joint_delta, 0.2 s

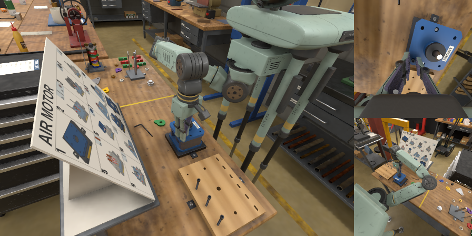R joints 45 106 -65 123 -63 101 -20, 558 124 81, 0 0 -100, -97 -24 0, 14. Torso joints 613. Base. Camera 812 504 524, -39 -66 -64, -89 46 7

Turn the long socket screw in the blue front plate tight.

R494496503501498505202500 B500500500
